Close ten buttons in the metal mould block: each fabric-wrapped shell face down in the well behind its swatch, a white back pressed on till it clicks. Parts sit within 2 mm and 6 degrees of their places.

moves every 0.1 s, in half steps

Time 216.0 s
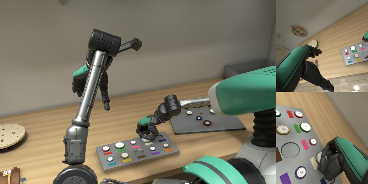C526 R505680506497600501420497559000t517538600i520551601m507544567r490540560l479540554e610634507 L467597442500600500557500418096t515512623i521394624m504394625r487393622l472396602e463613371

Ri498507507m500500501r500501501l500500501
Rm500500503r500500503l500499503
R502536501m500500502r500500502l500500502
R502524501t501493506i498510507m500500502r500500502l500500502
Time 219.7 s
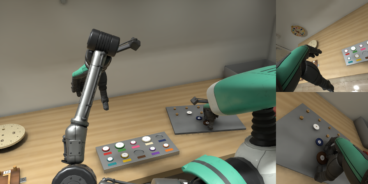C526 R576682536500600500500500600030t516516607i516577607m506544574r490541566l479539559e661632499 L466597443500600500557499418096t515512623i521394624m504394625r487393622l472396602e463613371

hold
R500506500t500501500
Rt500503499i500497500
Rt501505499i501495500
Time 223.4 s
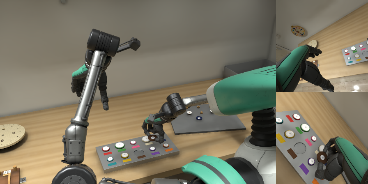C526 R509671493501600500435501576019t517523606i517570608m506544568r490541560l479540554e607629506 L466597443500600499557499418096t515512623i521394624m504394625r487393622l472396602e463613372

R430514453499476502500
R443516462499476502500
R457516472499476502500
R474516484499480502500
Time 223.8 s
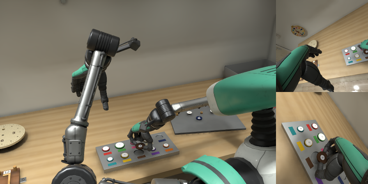C526 R499674486501600500424501565019t517523606i517570608m506544568r490541560l479540554e597630503 L466597443500600500557499418096t515512623i521394624m504394625r487393622l472396602e463613372

R488514493499484502500
R496508499
hold
hold
R502506501
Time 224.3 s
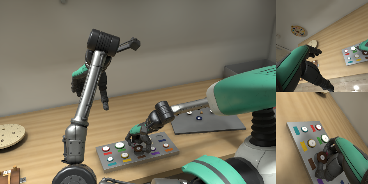C526 R497676485500600500419500559019t517523606i517570608m506544568r490541560l479540554e597631503 L466597443500600500557499418096t515512623i521394624m504394625r487393622l472396602e463613372

R502512501
R502514501t500502500i501496498
R502512501
R500510500
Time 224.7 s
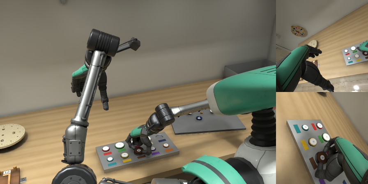C526 R497678485500600499419500559019t516523606i517570607m506544568r490541560l479540554e597633503 L466597443500600500557499418096t515512623i521394624m504394625r487393622l472396602e463613372

R500506500t500501500i500498500
R500502500i500499500
Rt500499500i500501500
R500502500t500498500i500501500
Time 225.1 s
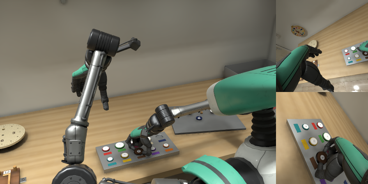C526 R497679485500600500419500559021t516522606i517571607m506544568r490541560l479540554e597633503 L466597443500600500557499418096t515512623i521394624m504394625r487393622l472396602e463613372

Rt500497500i500502500
Rt500497500i500503500
Rt498496500i499505500
Rt498496500
Ri499504501
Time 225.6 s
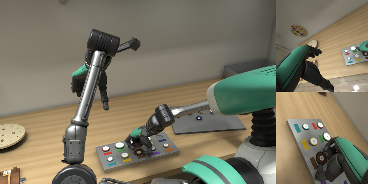C526 R497679485500600499419500559026t515518606i516575607m506544568r490541560l479540554e597633503 L466597443500600500557499418096t515512623i521394624m504394625r487393622l472396602e463613372

Rt500497501
Rt501498500
Rt501498500
hold
Rt501500500m500500507r500499506l500499505
R500496500t501502500i500498500m500500505r500499505
R500488500t501503500i500497500m500500501r500500501l500500501
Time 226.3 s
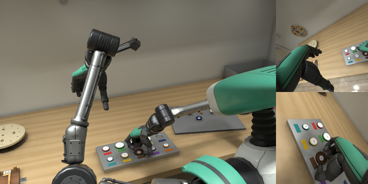C526 R497679485500600499419500559027t516518607i516575607m506544573r490540564l478539558e597633503 L466597443500600500557499418096t515512623i521394624m504394625r487393622l472396602e463613372

R500480500m500500497
R504476501t501500500i500501500m500500502r500500502l501500501
R509480505t500499500r500500502l500500502
R507490505r500500502l500500502
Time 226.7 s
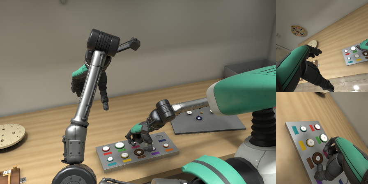C526 R498675486500600500419500559026t516519607i516575607m506544574r490540565l478539559e598631503 L466597443500600500557499418096t515512623i521394624m504394625r487393622l472396602e463613372

Rr500500501
Rl501500501
R500496500
R500488500
R506478502
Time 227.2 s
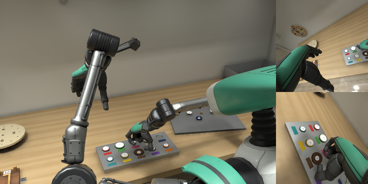C526 R498674486500600499419500559026t516519606i516575607m506544574r490540566l479539560e598630503 L466597443500600500557499418096t515512623i521394624m504394625r487393622l472396602e463613372

R517474512500502500500
R532474524
R551478540500504500500
R566482554500506500500
